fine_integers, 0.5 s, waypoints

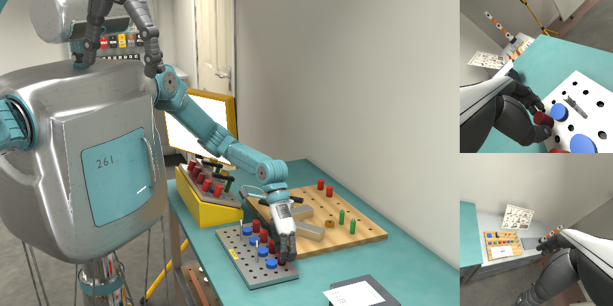R 452 -281 661, 0 0 -100, 100 0 0, 96, tips 15 -12 123, 21 106 124, 4 106 125. L 424 260 51, 1 0 -100, -79 61 -1, 29, tips 15 -24 124, 24 -68 126, 7 -69 125. Base. Camera 896 -704 767, -51 78 -37, 84 54 -2
45245,-28058,66077,-22199,-22206,-18,9600,1501,-1200,12308,2122,10562,12426,403,10631,12533,42433,25975,5147,-13898,28136,-99,2909,1488,-2438,12428,2428,-6815,12557,654,-6879,12472,0,0,0

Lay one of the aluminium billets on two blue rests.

45261,-28059,66022,-22212,-22221,-21,9600,1500,-1198,12308,2122,10561,12426,403,10630,12534,41935,30420,9147,-16415,26718,-101,9170,1479,799,12446,2334,-10215,12551,659,-10365,12546,8,-1,1
